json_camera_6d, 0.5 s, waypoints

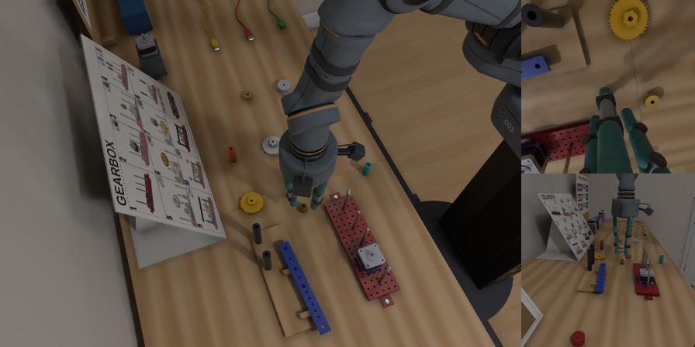R 92 50 894, 6 49 87, -76 -55 36, 34. Base. Camera 868, -5 -49 -87
{"arm": {"position": [0.092, 0.050, 0.894], "rotation": [-0.651, 0.681, -0.336, -0.757, -0.546, 0.359], "gripper": 0.034}, "base": [0.000, 0.000, 0.000]}

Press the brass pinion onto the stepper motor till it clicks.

{"arm": {"position": [0.092, 0.059, 0.908], "rotation": [-0.651, 0.678, -0.340, -0.757, -0.549, 0.354], "gripper": 0.034}, "base": [0.000, 0.001, 0.000]}
